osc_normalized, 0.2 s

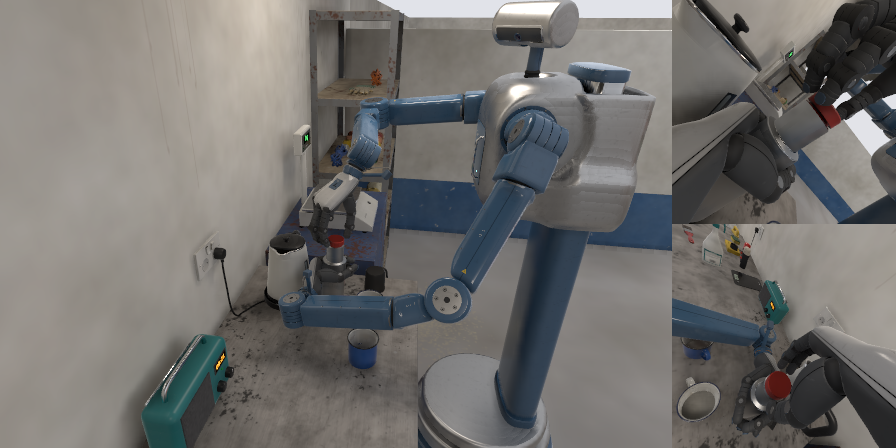R 604 255 265, -1 1 -100, 70 72 0, 63, tips 22 24 177, 34 109 178, 9 109 178, -14 58 93, -31 55 85. L 559 214 143, -82 -57 -2, -57 82 -4, 1, tips 23 -46 170, 30 -74 174, 6 -64 170, -16 -68 169, -39 -114 156. Camera 406 1387 869, 15 -89 -44, -98 -17 0

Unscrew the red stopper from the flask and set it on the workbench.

[-0.001, -0.001, 0.001, 0.004, -0.001, -0.526, 0.07, 0.000, 0.000, 0.000, 0.000, 0.000, 0.000, 0.000, 0.000, 0.000, 0.000, 0.000, 0.000, 0.000, 0.000, 0.000, 0.000, 0.000, 0.000, 0.000, 0.000, 0.000, 1.00, 0.000, 0.000, 0.000, 0.000, 0.000, 0.000, 0.000, 0.000, 0.000, 0.000, 0.000, 0.000, 0.000, 0.000, 0.000]
